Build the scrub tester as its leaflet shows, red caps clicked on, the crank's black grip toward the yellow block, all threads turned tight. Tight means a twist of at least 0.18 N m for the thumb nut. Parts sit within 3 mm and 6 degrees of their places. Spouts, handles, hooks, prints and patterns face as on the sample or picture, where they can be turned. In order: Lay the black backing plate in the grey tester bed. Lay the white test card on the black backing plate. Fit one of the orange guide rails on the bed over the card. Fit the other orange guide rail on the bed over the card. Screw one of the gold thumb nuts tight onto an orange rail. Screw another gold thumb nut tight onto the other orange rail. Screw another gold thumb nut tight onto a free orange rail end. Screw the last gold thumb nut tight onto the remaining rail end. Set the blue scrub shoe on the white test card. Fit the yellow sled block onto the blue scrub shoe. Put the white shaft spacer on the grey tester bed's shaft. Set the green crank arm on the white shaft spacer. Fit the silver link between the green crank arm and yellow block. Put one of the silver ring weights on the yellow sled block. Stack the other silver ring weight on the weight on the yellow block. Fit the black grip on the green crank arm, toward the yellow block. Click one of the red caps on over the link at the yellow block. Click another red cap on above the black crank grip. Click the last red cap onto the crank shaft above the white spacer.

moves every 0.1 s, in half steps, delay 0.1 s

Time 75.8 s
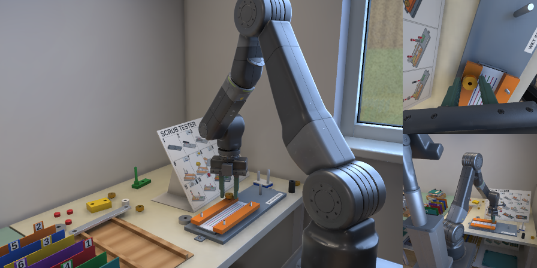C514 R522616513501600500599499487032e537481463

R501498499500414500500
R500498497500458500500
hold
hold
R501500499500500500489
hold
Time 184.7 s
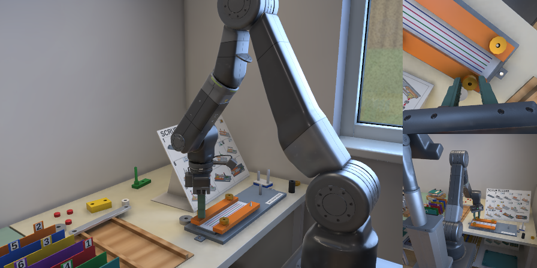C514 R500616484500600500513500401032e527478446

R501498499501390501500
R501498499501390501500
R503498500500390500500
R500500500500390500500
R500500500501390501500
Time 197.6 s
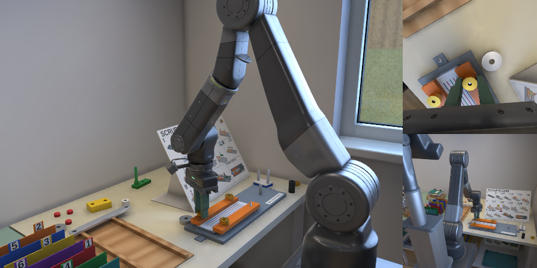C514 R500617485500600500461500592026e526478446

R501498499500610500500
R501498499500602500500
R501498499500564500500
R501498499500524500500
hold
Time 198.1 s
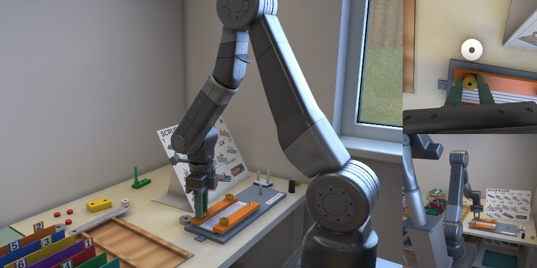C514 R500617484500600500540500592026e526478446

hold
R501498499500500500510
R501498499500500500506
hold
hold
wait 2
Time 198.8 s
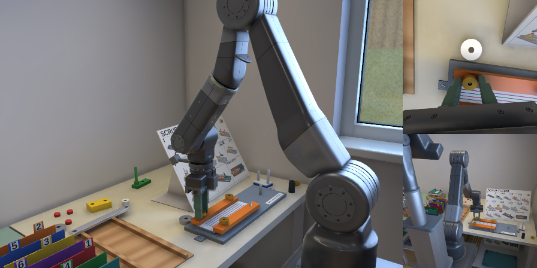C514 R500617484500600500540500591032e526478446

R501498499500492500500
R501498499500456500500
R500500500501418501500
R500500500501400501500
R501498499500398500500
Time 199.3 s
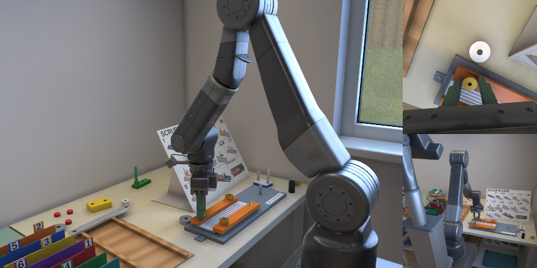C514 R500617485500600500500500600032e526478446

R503498497500398500500
R503500500500396500500
R503500500500396500500
R501498499500398500500
R501498499500398500500
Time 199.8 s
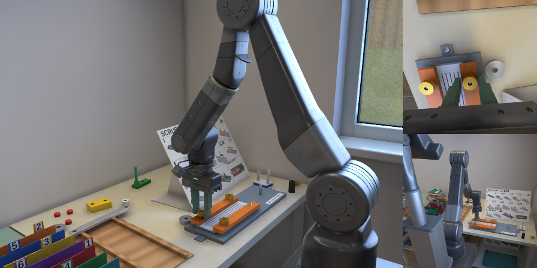C514 R500617485500600500417500556032e526478446

R501498499500398500500
R501500499500398500500
R500498500500396500500
R500498500500396500500
R501498499501398501500
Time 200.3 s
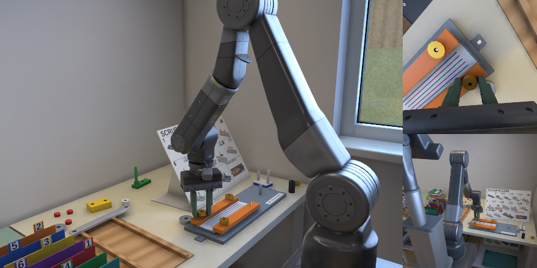C514 R500616485500600500407500463032e526478446

R501500499501398501500
R501500499500396500500
R501500499500396500500
R501498499500398500500
R501498499500398500500
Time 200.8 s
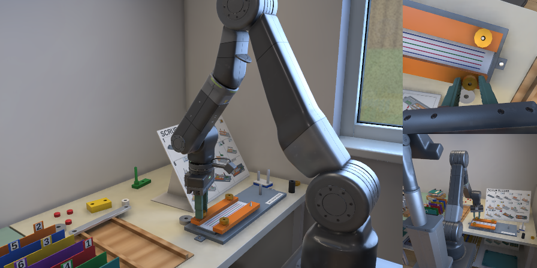C514 R500617484500600500479500402032e526478446

R501498499501396501500
R501498499501396501500
R501498499501398499500
R500500500501398499500
R500500500500398500500
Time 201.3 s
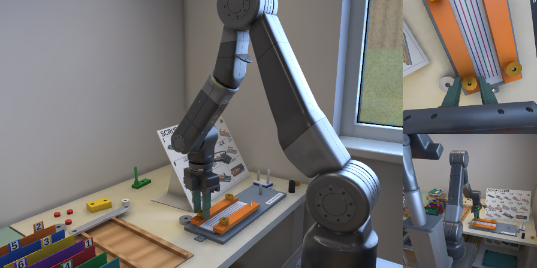C514 R500616484500600500569500427032e526478446

R503498500500398500500
R501498499500404500500
R501500499500440500500
R501500499
R501498499501496501500
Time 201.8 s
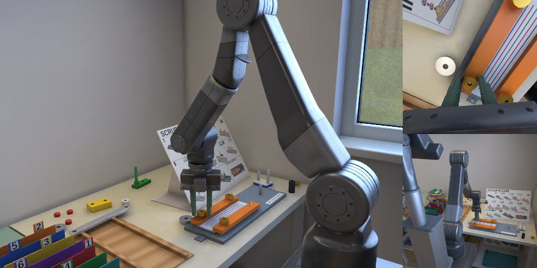C514 R500617485500600500600500494032e526478446

R501498499501500501490
hold
hold
hold
R501498499500500500494
